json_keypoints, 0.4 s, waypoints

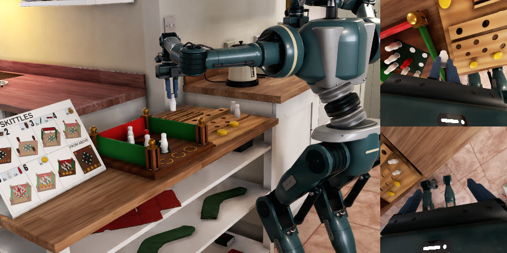R 389 -150 1048, 0 0 -100, 0 -100 0, 110. L 357 483 912, 0 -1 -100, -9 -100 1, 16. Base. Camera -1144 1167 1295, 85 -43 -30, -46 -89 -4
{"right": {"points": [389.0, -150.0, 1168.5, 389.0, -84.8, 1048.6, 388.8, -214.8, 1048.4]}, "left": {"points": [357.0, 483.8, 1032.0, 355.8, 465.3, 912.1, 359.0, 500.9, 911.9]}, "base": [0.0, 0.0, 0.000]}

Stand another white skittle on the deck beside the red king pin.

{"right": {"points": [389.0, -149.9, 1168.5, 389.0, -84.9, 1048.5, 388.9, -214.9, 1048.5]}, "left": {"points": [322.9, 594.6, 1010.0, 322.3, 579.4, 890.0, 324.5, 609.2, 889.9]}}
